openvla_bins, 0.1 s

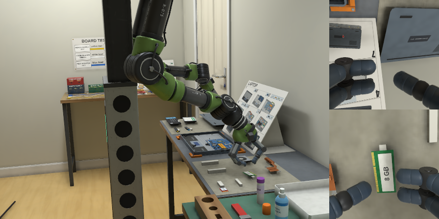R 307 202 1339, 14 99 4, -98 14 -15, 26, tips 0 -22 129, 12 21 131, -12 21 131. L 264 -44 1900, 48 71 51, -25 -45 86, 18, tips 0 19 129, 12 -17 131, -12 -17 130. Base. Camera 1327, -4 -98 -20

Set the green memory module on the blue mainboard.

128 134 129 127 127 129 52 128 128 128 128 128 128 128 128 128 128 128 128 128 128 127 37 128 128 128 128 128 128 128 128 128 128 128 128
